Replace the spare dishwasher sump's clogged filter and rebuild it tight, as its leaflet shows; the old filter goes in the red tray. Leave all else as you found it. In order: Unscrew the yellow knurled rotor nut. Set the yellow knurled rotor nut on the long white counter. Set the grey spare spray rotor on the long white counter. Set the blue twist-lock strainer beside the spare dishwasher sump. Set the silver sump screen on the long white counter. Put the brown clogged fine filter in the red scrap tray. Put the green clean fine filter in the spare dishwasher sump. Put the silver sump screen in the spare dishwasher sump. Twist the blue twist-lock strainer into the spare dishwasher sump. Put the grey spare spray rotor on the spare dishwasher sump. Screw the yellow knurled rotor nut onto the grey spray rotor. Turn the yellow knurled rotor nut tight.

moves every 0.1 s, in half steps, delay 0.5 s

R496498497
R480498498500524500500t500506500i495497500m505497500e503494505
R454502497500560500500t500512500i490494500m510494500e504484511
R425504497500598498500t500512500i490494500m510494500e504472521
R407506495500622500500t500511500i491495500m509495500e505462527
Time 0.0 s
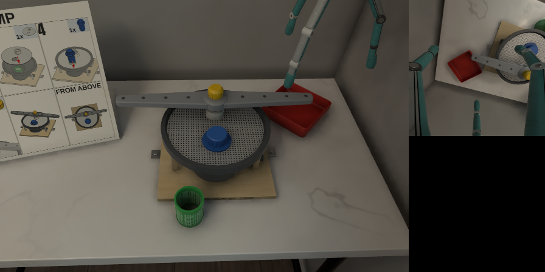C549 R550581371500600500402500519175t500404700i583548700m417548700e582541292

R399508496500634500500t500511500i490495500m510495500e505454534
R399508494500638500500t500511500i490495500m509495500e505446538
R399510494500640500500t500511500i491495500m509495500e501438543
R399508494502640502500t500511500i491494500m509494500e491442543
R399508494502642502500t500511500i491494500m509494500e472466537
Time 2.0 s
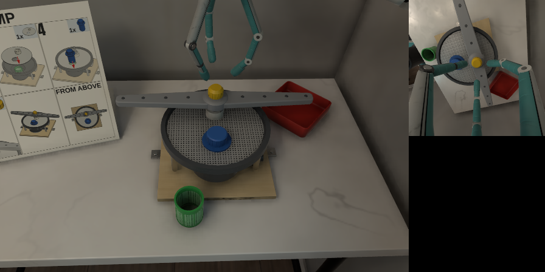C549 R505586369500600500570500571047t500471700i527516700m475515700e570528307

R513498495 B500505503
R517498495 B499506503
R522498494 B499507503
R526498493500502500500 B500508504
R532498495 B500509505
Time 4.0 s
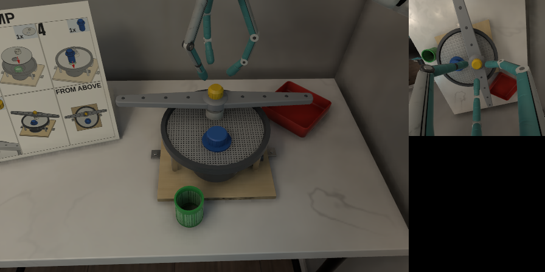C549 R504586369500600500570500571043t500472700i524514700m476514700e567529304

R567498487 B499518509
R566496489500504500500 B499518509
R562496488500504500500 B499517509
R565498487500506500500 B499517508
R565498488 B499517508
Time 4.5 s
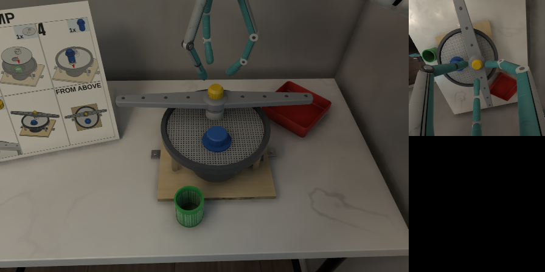C549 R504586369500600500570500571043t500472700i524514700m476514700e565528302

R563498488500504500500 B499517509
R561498489500504500500e542482470 B499517509
R561498490 B499517508
R559496489500504500500 B499516507
R557496489500504500500 B499515507
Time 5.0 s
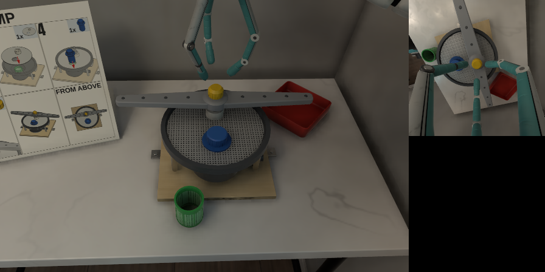C549 R504586369500600500570500571043t500472700i524514700m476514700e563527299

R555498489 B499515508
R553498490500504500500 B499514507
R549498491501504498500 B499513507
R547496490501504498500 B500513506
R544498492500504500500 B500512506
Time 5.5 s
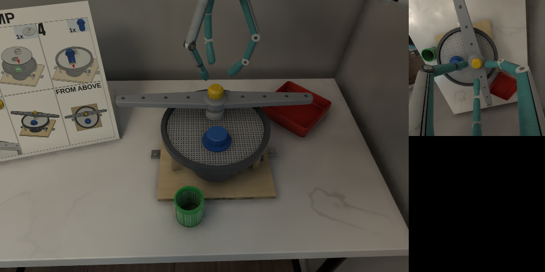C549 R504586369500600500570500571043t500472700i524514700m476514700e560524297

R542498493 B499511505
R537498493500502500500 B499510505
R536496491500502500500 B500509505
R529496493 B500508504
R526498494498502499500 B499507503
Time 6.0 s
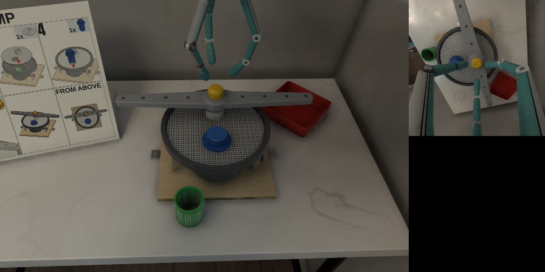C549 R505586369500600500570500571043t500472700i524514700m476514700e557522294

R522498494 B499506503
R518496494501502498500 B500505503
R515498495 B500504502
R510498498 B500503501
R506496496
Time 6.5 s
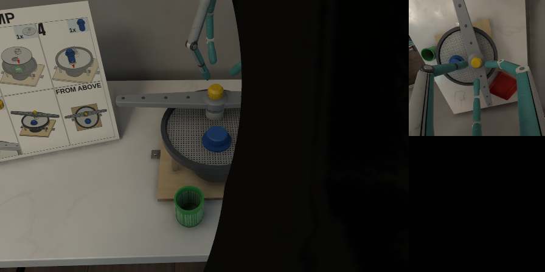C549 R505586369500600500570500571043t500472700i524514700m476514700e555520292

R503496497
hold
hold
hold
hold
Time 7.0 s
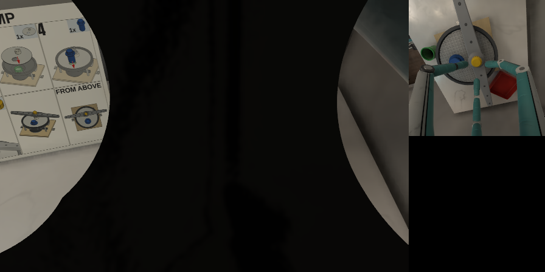C549 R506586369500600500570500571043t500472700i524514700m476514700e555519291

R494510498500536500500
R490524498500570500500
R488536497500598500500
R488540497500608500500
R492540499500612500500
R494540498500612500500
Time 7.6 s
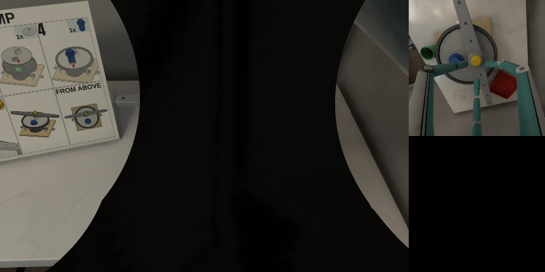C549 R506586369500600500570500571043t500472700i524514700m476514700e555519291

R496540498500606500500e487532490
R496534498501596498500e489526491
R499522497501566498500
hold
hold
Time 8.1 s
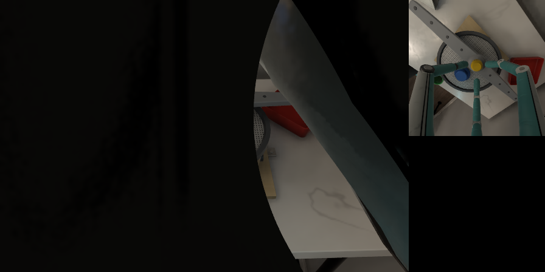C549 R505594369500600500599500510043t500472700i524514700m476514700e551527290

R496498498502504501500
hold
hold
hold
hold
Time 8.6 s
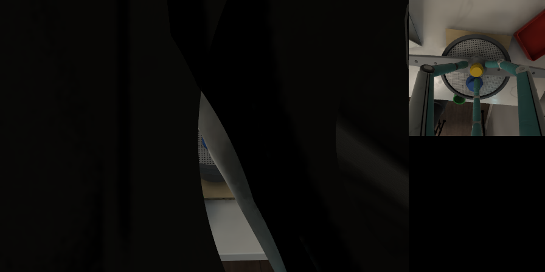C549 R505599369500600499592500460043t500472700i524514700m476514700e549531289

hold
R497496497
R497494497
hold
R497496497
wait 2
Rt500505500i495497500m505497500
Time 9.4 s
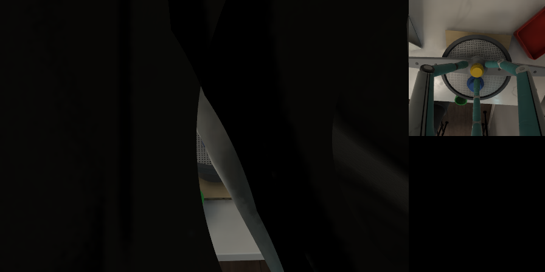C549 R505599369500600500591500459043t500472700i524514700m476514700e550531289

Rt500511500m509495500
Rt500506500i495497500m505497500
Rt500505500i495497500m505497500
Rt500504499i494497498m506497498
Rt500511497i486492495m514492495
Rt500513495i483490493m517491493
Rt500515495i480489493m518490493
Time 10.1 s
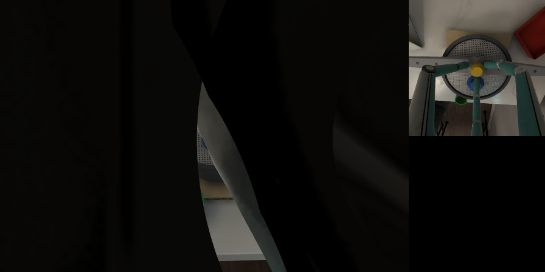C549 R505599369500600500591500459030t500480700i520511700m482510700e550531289

R498496499501492498500t500514495
R498498499501476498500
R500498500501460498500t500513496
R500498500500452500500
R501498498500452500500
R499498497500454500500t500514496i484486493m522492492
R499498497500456500500t500516494i483483491m527492490
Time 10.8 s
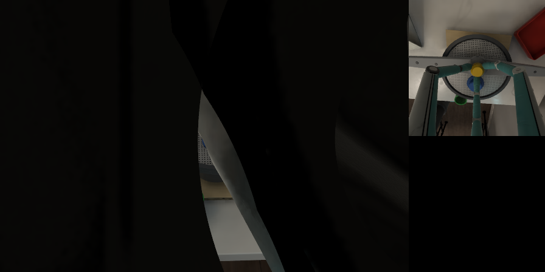C549 R505599369500600500593500463024t500483699i517510699m484509699e550531289

R499498497500460500500t500519493i482480490m530492489
R500498496498464499500t500520493i482478490m532493488
R498498495500468500500i484476490m533495488
R500498496500468500500i485475490m533497488
R500498496500468500500
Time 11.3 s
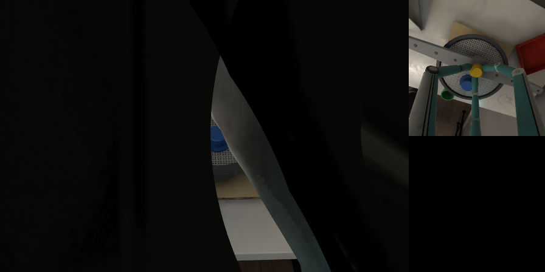C549 R505599369500600500600500494024t500482699i513513699m482505699e550529289

R500498496500468500500i486474490m534498488
R499498497500468500500
R498498499500472500500t499519493i481477489m531493488
Rt499519493i473484489m523487490
Ri469488489m519485491
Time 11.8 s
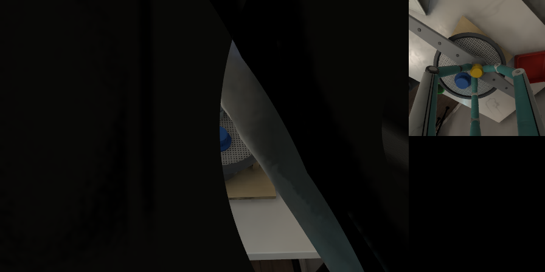C549 R505600369500600500598500517023t500483698i513512698m482505699e551528290

hold
Ri470489490m519484491
hold
R497498503501494498500
R497498501501456498500
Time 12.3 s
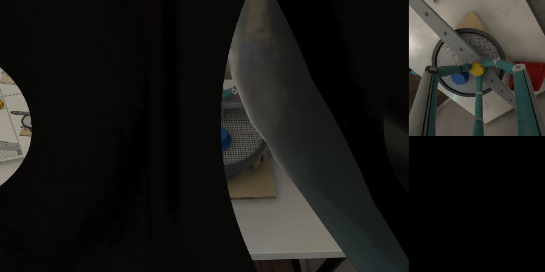C549 R505600368500600499594500533024t500483698i521505699m490512698e551527290

R497498501500408500500t500519494i474486490m523486490e511476505
R497498501500368500500
R498498499500350500500t500518494i477484490m525488490
R496498498500342500500
R496498498499342502500
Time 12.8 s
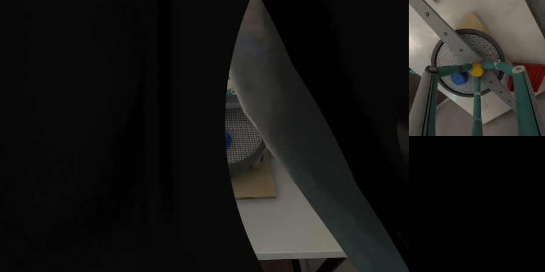C549 R505600369501600500592500539023t500483698i517509699m486509699e551527290

R496498498499340502500
R496498498499342502500e510472507
R496498498500340500500
R496498498500340500500i478484491m526489490
R496498498500340500500
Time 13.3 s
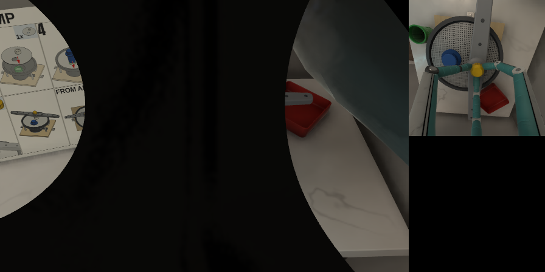C549 R505599369501600500517500599023t500482698i516510699m484508699e554521292

R497496497498342499500
R497498497498342499500
R495498496500342500500e506478507
R497498497500340500500
R498498495500340500500
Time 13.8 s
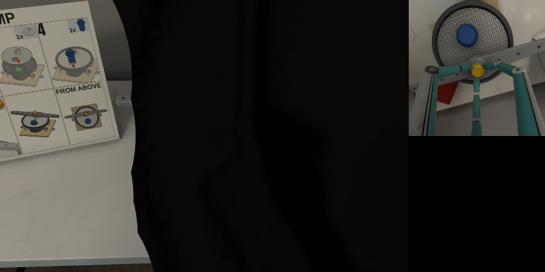C549 R505599369500600500419500558023t500482698i517509699m485508699e555516293

R498498495500340500500
R498498495501340498500
R500498496501342498500
R500498496501342498500e504478506
R500496496498342499500
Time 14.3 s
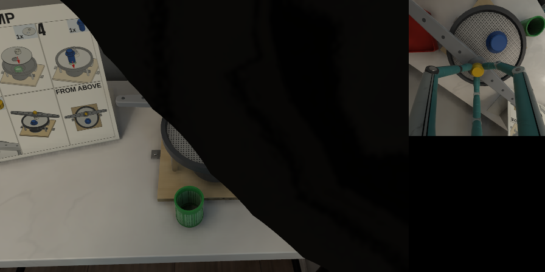C549 R505599369500600500412500453023t500482698i517509699m485508699e556512294

R500496496498346499500
R501498498500386500500
R501498498500434500500
hold
hold
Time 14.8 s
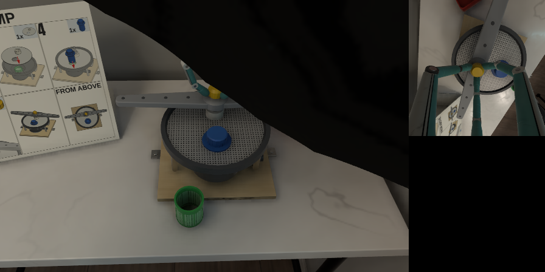C549 R504599369500600500504500400023t500482698i517509699m485508699e557509295

hold
hold
R501498498501506498500t500510497i487491495m514494495
R501498498501516498500t500501500i499499500m501499500
R501498498500534500500t500499500i501500500m499500500
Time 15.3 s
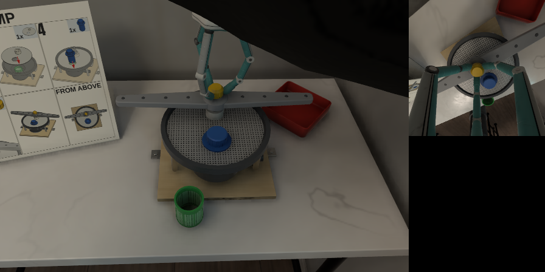C549 R504599369500600500552500414023t500482698i517509699m485508699e557507296

R501498498500558500500t500499500i501501500m499501500
R501498498502592501500t500499500i501501500m499501500
R499498497501622498500t500498500i502502500m498501500
R497498497501640498500t500494500i504503500m494503500
R496496498500648500500t500494500m494503500e497512497
R496496498502652501500m496502500
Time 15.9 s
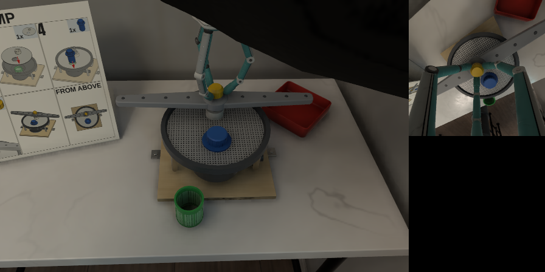C549 R505599369500600500543500410027t500480699i519510699m483509699e557508296

R498498499500654500500i501501500
R497498497500654500500
R496498498500654500500t500500501
R498496499501654498500e498514495
R498498499501654498500
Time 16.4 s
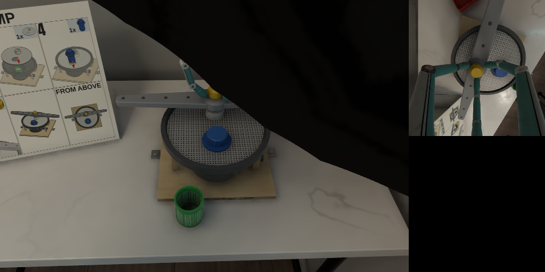C549 R505599369500600500468500405039t500474699i522513699m478513699e556510295

R499496497500654500500
R497498497500654500500
R497498497500654500500
R496498498500652500500
R496498498500652500500e496516494
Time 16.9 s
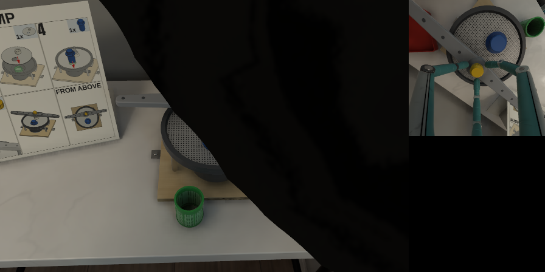C549 R505599369500600500401500484041t500473700i523513699m476513699e556514294

R498496499501654498500
R499496497501654498500
R499498497501654498500
R499498497502654501500
R496498498502654501500e492524492
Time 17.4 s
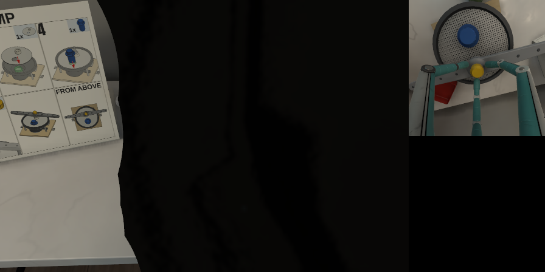C549 R505599369500600500448500585041t500473700i523513699m476513699e554519292

R497498497502654501500
R496496498501644498500
R499498497500604500500
R498498499500558500500
R499498497
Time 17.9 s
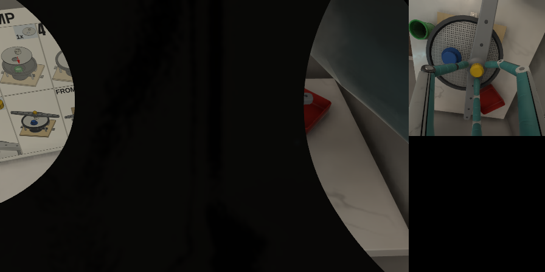C549 R505599369500600500551500586041t500473700i523513699m476513699e553523291

hold
R497496497501502498500
hold
hold
R498498499500500500500
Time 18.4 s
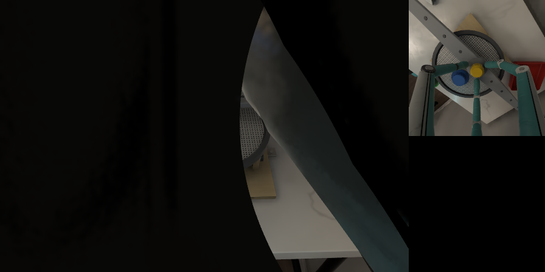C549 R505599369500600500597500526041t500473700i523513699m476513699e551527290

R498498499500498500500t500506500i496497500m505497500
R498498499500494500500m509495500
R498498499500486500500t500506500i496498500m504498500
R498498499500476500500t500505500i496498500m504498500
R498496499500450500500i496498500m500500499
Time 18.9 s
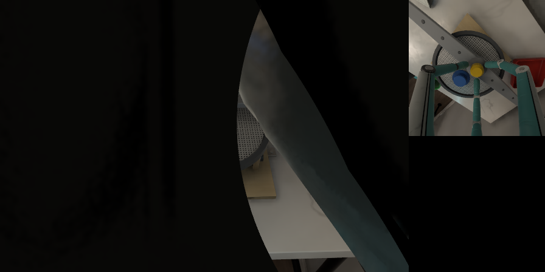C549 R505599369501600500597499524041t500473700i523513699m476513699e551527290

R498496499500410500500t500505498i495497498m507497498
R499496497500374500500t500511496i488492496m516492495e513472506
R499496497500352500500t500518493i481488492m524488491
R499496497500346500500i481488492m524488491
R498496499500344500500m523488491
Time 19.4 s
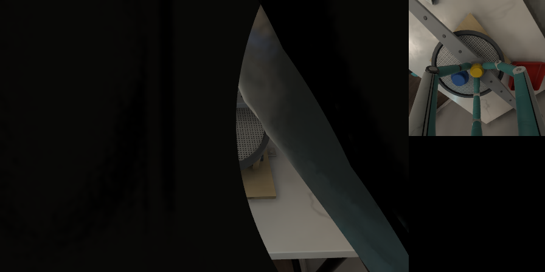C549 R505599369500600500594500533028t500480700i518510700m482510700e551527290

R498494499500342500500t500519494i478486491m525486490
R498496499500342500500t500520493i477486490m526486489e509472508
R498496499500342500500
R498494499500342500500i478486490
R498494499500342500500
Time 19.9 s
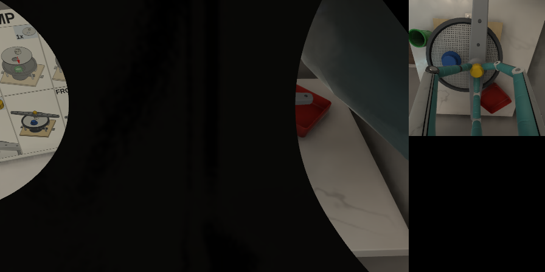C549 R505599369500600500523500597023t500482699i515509699m484509699e554521291

R498494499498342499500
R498496499500342500500
R498494499500342500500e506476507
R496494498500342500500
R496494498500342500500
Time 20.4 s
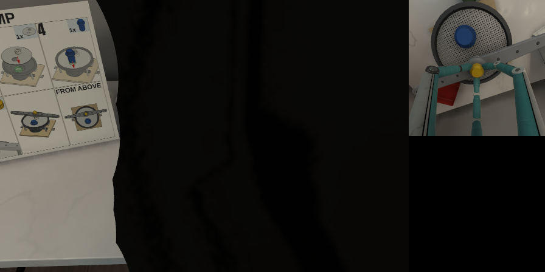C549 R505599369500600500430500572023t500482699i515509699m484509699e555517293

R496496498500342500500
R496494498500342500500
R496494498500342500500
R497494497500342500500e505478504
R497494497500342500500
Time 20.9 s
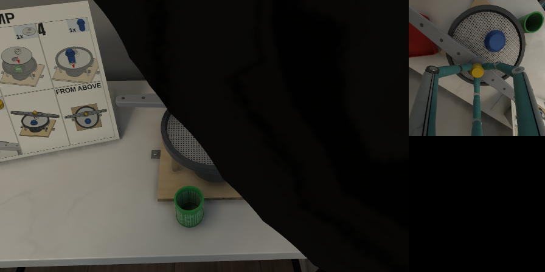C549 R505599369500600500405500470023t500482699i516509699m484509699e556513294

R497494497500342500500
R497494497500370500500
R499496497502416501500
Rt500516495i481488492m522487491
Rt500512496i485491494m518490493
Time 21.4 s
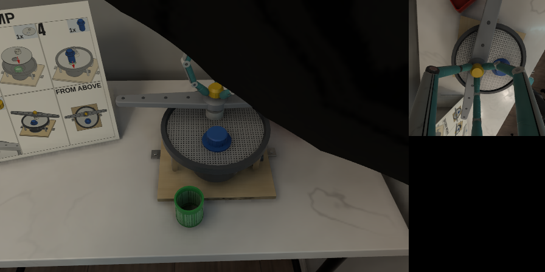C549 R505599369500600499496499400023t500482699i516509699m484509699e556509295

hold
Rt500513496
Rt500510497i489493496m514493495
R496496498501506498500t500503499i496497499m505497499
R496496498501514498500t500499500i501500500m499500500
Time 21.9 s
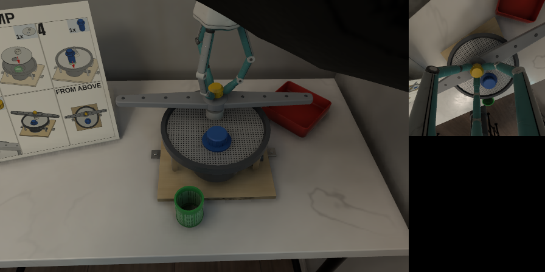C549 R505599369500600500552500415024t500482699i515509699m484509699e557507296

R496496498500534500500t500499500i501501500m499500500
R497496497500556500500t500498500i501501500m499501500
R499498497500590500500t500498500i501501500m498501500
R499498497500620500500t500495500i504503500m495502500e499508497
R499498497500640500500t500495500i505503500m496502500
R498498499500650500500i504502500m497502500
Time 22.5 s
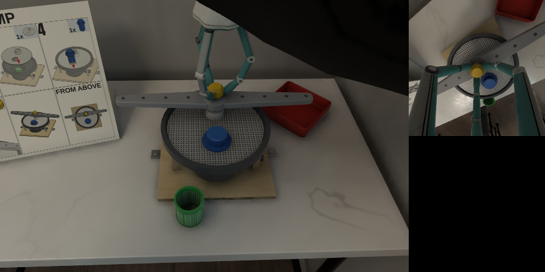C549 R505599369500600500546500411028t500480699i517510699m482510700e557508296

R497498497500654500500t500498500
R497498497500654500500
R497496497500654500500
R499498497500654500500e497514497
R498496499500654500500
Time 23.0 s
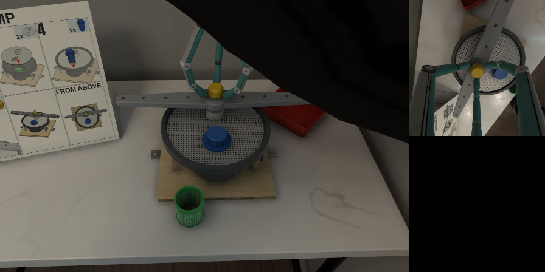C549 R505599369500600500468500405039t500474699i523514699m477513700e556510295

R498498499500654500500
R498498499500652500500
R497498497500652500500
R497498497500654500500e495516496
R497496497500654500500
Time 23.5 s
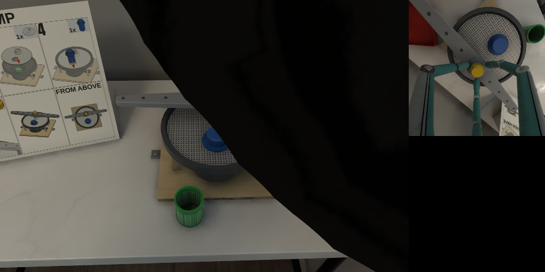C549 R505599369500600500404500473040t500473699i523514699m477513700e556513294

R499496497500654500500
R498496499500654500500
R498498499500654500500
R498498499500654500500
R497498497500652500500e494520493
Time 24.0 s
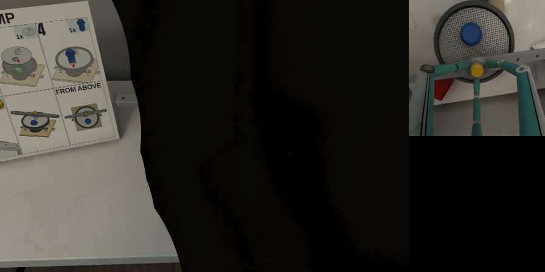C549 R505599369500600500439500579040t500473699i523514699m477513700e555517293

R497498497500652500500
R497498497500654500500
R498498499500646500500
R499498497501606498500
hold
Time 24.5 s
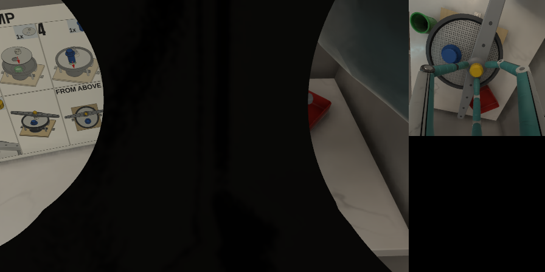C549 R505599369500600500531500595040t500473699i523514699m477513700e554521292

R497496497501522498500
hold
R498496499500502500500
R498498499
hold
